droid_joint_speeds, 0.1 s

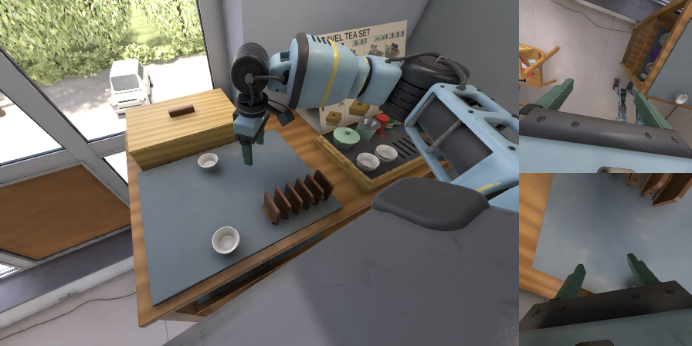R joints 119 42 -86 100 -90 94 18, 524 -212 83, -1 -1 -100, -64 77 0, 76. L joints 9 126 37 101 125 -94 30, 445 380 293, 0 0 -100, 0 -100 0, 110. Torso joints 365. Base. Head -30 51. Camera 195 -38 440, 55 -32 -78, -50 -87 0

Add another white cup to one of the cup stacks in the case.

[0.21, -0.68, -0.25, -0.68, 0.09, -0.15, 0.01, 0.31, 0.04, 0.01, 0.02, -0.03, 0.02, -0.04, -0.01, 0.00, -0.019, 0.000, 0.000, 0.00, 0.00, 0.00]
